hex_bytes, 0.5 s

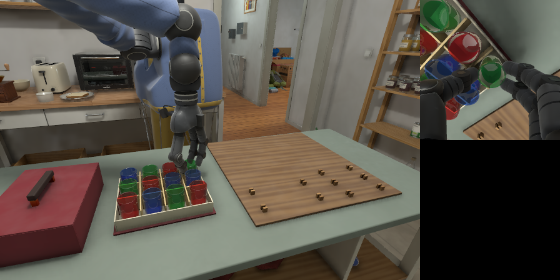R -59 330 557, 1 100 0, 48 0 88, 34, tips 0 -28 177, 15 28 178, -15 27 178. Base. Camera 404, 0 42 91, 100 -1 0

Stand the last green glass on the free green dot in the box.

8007FB809800800800B048007168278008BB81C8008C481B800800800
